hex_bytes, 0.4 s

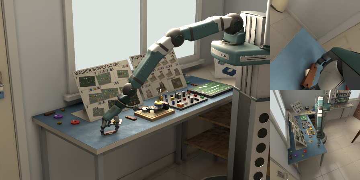R -137 829 1895, -8 99 13, -85 0 -52, 44, tips 15 7 124, 15 88 126, 7 44 71. Base. Camera 1625, 0 31 95, 100 1 0

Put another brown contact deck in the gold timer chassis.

7F07FE802830AA0BC3913800800800800800800800800800800800800
